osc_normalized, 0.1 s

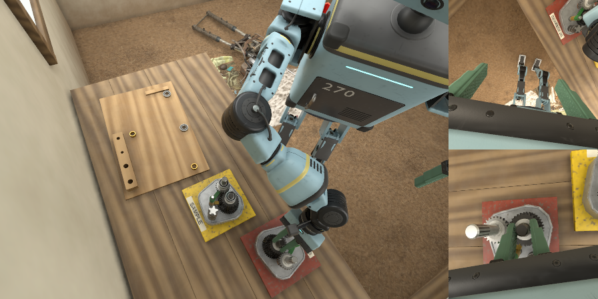R 557 -63 878, 42 -27 -87, -54 -84 0, 22. L 395 177 1180, 0 0 -100, 0 -100 0, 110. Base. Camera 724 -252 1624, -47 -9 -88, -34 93 9

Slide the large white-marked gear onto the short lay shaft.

[-0.002, 0.001, 0.014, 0.000, 0.000, 0.000, 0.98, 0.000, 0.000, 0.000, 0.000, 0.000, 0.000, -1.00, 0.000, 0.000, 0.000]
